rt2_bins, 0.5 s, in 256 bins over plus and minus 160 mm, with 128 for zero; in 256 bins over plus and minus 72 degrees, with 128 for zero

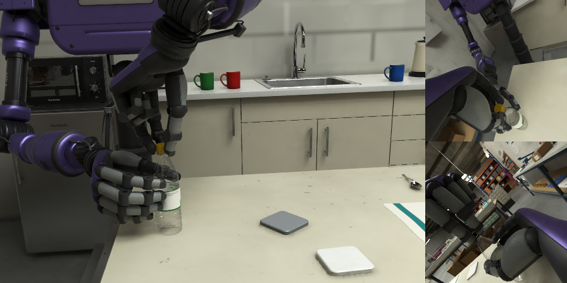R 787 169 126, 38 92 -10, 93 -38 0, 54, tips 26 39 217, 36 120 220, 7 120 219, -22 119 213, -48 118 191. L 789 174 219, -1 2 -100, 76 65 0, 19, tips 27 -58 217, 42 -105 219, 10 -102 218, -18 -75 98, -39 -73 89. Camera 1723 238 454, -97 5 -24, 6 100 -4

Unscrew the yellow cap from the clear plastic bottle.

0 128 128 128 128 128 128 195 128 128 128 128 130 129 128 128 128 129 129 128 128 128 128 128 129 128 128 128 137 249 124 136 131 128 127 128 129 122 131 128 127 127 128 128 128
